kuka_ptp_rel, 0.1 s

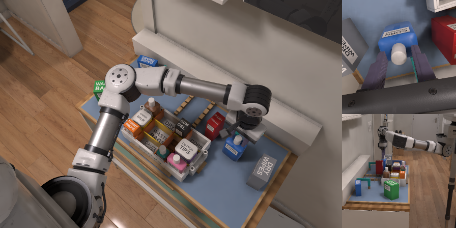R joints -29 102 84 98 77 95 114, 718 -184 144, 0 0 -100, 7 100 0, 38. Torso joints 596. Base. Camera 319 -255 908, 38 34 -86, 64 -77 -3

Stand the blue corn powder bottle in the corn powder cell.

PTP_REL {A1 0.06, A2 -0.11, A3 0.14, A4 0.00, A5 0.11, A6 -0.11, A7 -0.01}
GRIP(17.2)
